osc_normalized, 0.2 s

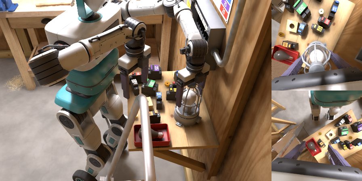R 350 -133 226, 0 0 -100, 20 98 0, 100. L 533 11 119, 0 0 -100, 49 87 0, 106. Base. Camera 699 -778 902, -35 64 -69, 89 46 -2

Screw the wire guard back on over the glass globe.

[0.000, 0.000, 0.000, 0.000, 0.000, 0.000, -0.56, 0.001, 0.000, 0.012, 0.002, 0.011, 0.062, -0.89, 0.000, 0.000, 0.000]
